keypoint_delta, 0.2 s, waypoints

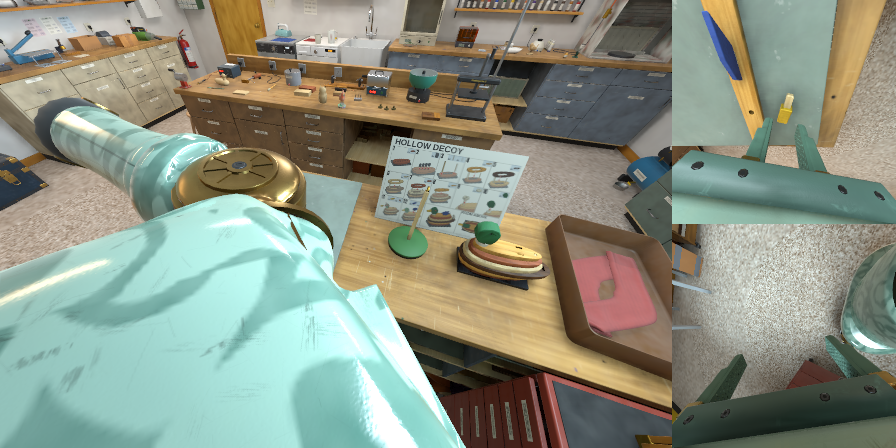R 104 749 -401, -25 89 -37, -25 31 92, 110. L -352 582 509, -22 97 14, -55 0 -83, 32. Base. Head 69 48. Camera 1483, 0 75 67, 100 0 0

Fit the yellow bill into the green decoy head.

R499498502501501500502501500 L500502504499501498499501498 B500501500 E497500
